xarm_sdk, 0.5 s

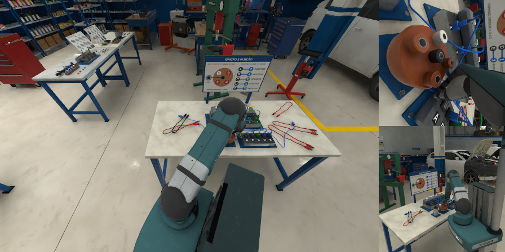R -95 -638 848, -51 -9 -86, 47 -86 -19, 0, tips 16 39 126, 17 54 126, 7 45 63. Base. Head -65 46. Camera -26 100 1626, 29 -62 -72, -90 -43 0
arm.set_servo_cartesian([-94.9, -637.9, 847.9, -167.3, 28.7, 34.7])
arm.set_gripper_position(0)
arm.move_thumb(15.6, 39.4, 126.1)
arm.move_index(17.3, 53.9, 126.4)
arm.move_middle(6.6, 44.9, 62.9)
base.move(0.0, 0.0, 0.0)
head.move(-64.7, 46.4)

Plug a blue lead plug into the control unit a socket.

arm.set_servo_cartesian([-95.4, -638.1, 847.7, -167.2, 28.6, 34.8])
arm.set_gripper_position(135)
arm.move_thumb(15.0, 24.6, 124.1)
arm.move_index(15.3, 69.3, 125.1)
arm.move_middle(6.6, 44.1, 72.0)
